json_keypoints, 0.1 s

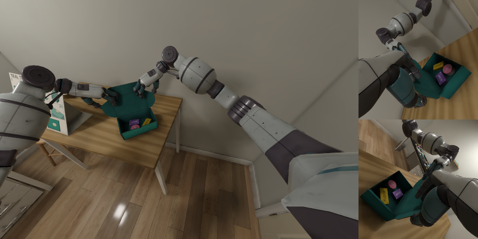R 834 -96 176, 28 27 -92, -24 95 20, 48, tips 20 18 153, 30 85 155, 6 88 155. L 823 111 177, 30 -26 -92, 20 96 -20, 51, tips 20 -15 153, 30 -86 154, 6 -87 155. Base. Head -24 46. Camera 206 -32 584, 64 -28 -72, -40 -91 0
{"right": {"points": [800.0, -128.3, 287.0, 841.8, -128.7, 169.5, 825.7, -63.7, 183.4], "thumb": [19.7, 17.9, 153.3], "index": [29.8, 84.9, 154.6], "middle": [6.3, 88.4, 155.1]}, "left": {"points": [786.6, 142.4, 287.0, 829.6, 145.7, 169.4, 815.5, 77.3, 184.0], "thumb": [20.4, -15.0, 153.1], "index": [29.8, -86.2, 154.5], "middle": [5.9, -87.3, 154.6]}, "base": [0.0, 0.0, 0.000], "head": [-0.417, 0.803]}

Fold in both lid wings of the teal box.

{"right": {"points": [789.5, -123.1, 285.7, 831.1, -125.5, 168.9, 824.1, -64.3, 182.1], "thumb": [21.7, 23.9, 153.3], "index": [29.8, 83.0, 154.7], "middle": [6.3, 86.4, 154.1]}, "left": {"points": [775.7, 135.0, 286.6, 818.0, 132.9, 171.7, 814.4, 84.6, 181.9], "thumb": [22.4, -38.0, 150.1], "index": [29.8, -80.2, 152.5], "middle": [5.9, -86.3, 152.6]}, "base": [-0.1, 0.0, 0.000]}
